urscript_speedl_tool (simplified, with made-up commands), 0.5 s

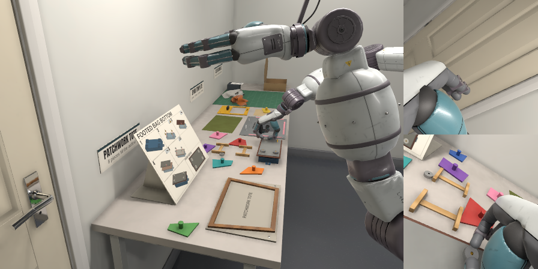R 329 586 1425, 0 100 -1, -90 0 43, 8, tips 24 38 133, 27 76 135, 9 56 79. L 19 48 672, -73 9 68, 66 -19 73, 119, tips 21 14 152, 30 -130 154, 6 -130 154. Base. Camera 636, 0 36 93, 100 1 0

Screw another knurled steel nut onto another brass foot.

right: speedl(in_tool([-0.001, -0.005, 0.000, -0.01, -0.01, 1.88]), a=5)
right: rq_move(255)
right: set_thumb([0.000, 0.000, 0.000])
right: set_index([0.000, 0.000, 0.000])
right: set_middle([0.000, 0.000, 0.000])
left: speedl(in_tool([0.000, 0.000, 0.000, 0.00, 0.00, 0.00]), a=5)
left: rq_move(0)
left: set_thumb([0.000, 0.000, 0.000])
left: set_index([0.000, 0.000, 0.000])
left: set_middle([0.000, 0.000, 0.000])
set_base([0.000, 0.000, 0.000])
